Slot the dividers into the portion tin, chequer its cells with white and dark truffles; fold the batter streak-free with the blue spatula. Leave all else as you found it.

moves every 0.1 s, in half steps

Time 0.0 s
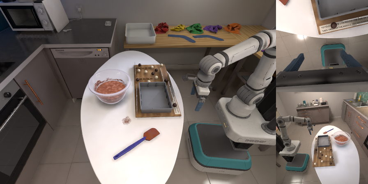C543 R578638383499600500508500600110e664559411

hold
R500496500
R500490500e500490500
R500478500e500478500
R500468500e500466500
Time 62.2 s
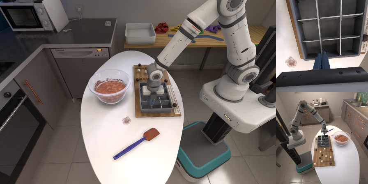C543 R520653391500600501600500504001e577521398

R500510500
R500510500
R500510500
R500510500
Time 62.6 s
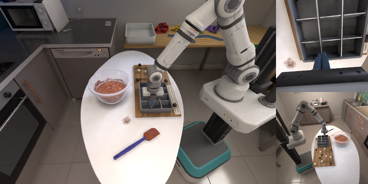C543 R520655391500600501600500504001e575523398

R500510500
R502510501
R502512501
R500510500
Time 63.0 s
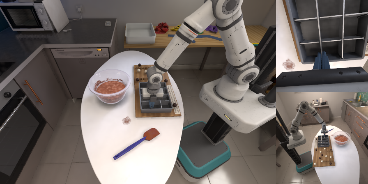C543 R520657391500600501600500504001e574524398

R500510500
R500510500
R500510500
R500510500
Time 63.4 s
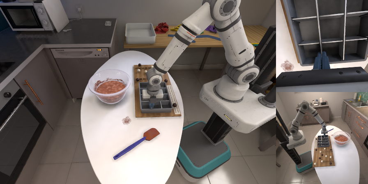C543 R520660391500600501600500504001e572525397

R500510500
R500500500
hold
hold
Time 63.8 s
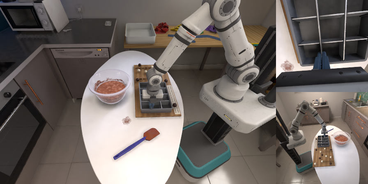C543 R520660391500600500600500504001e572525397

hold
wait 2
R500500500500500500515
hold
hold
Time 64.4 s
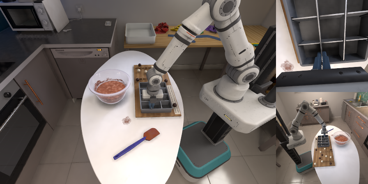C543 R520660391500600500600500504008e572525397

hold
hold
hold
R500490500
R500476500
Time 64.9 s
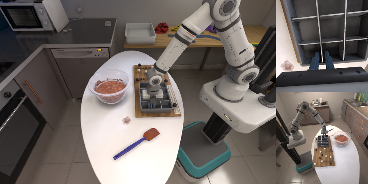C543 R520659391500600501600500504016e572525397

R499458513
R496440533
R491446564500500500519
R488472591
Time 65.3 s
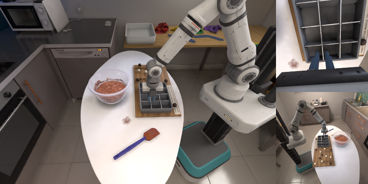C543 R519649397500600501600500504016e578520401

R485496609
R485506614
R485504614500500500500
R485502614
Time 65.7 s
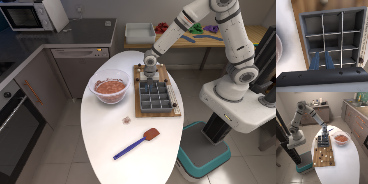C543 R516649420500600500600500504019e577521413

R485502614
R485504614500500500500
R485504614
R485504614
